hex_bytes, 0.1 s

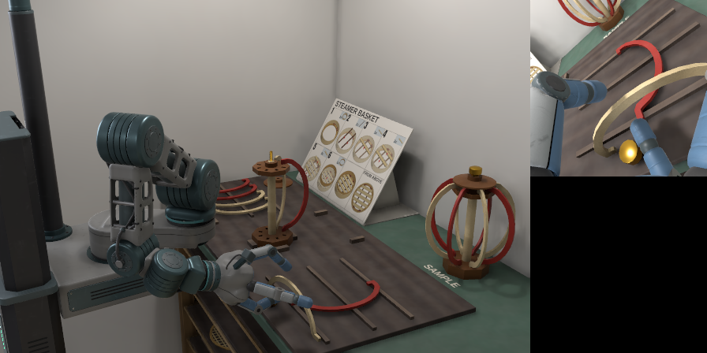R 21 665 1174, 84 32 44, -25 94 -23, 43, tips 0 -30 157, 124 0 138, 0 32 158, -124 0 138. Base. Camera 753, -1 35 94, 100 2 0

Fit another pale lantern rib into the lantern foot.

7E27EC7FF66E800806BE38008008008008008008007F47F3800800800800800800
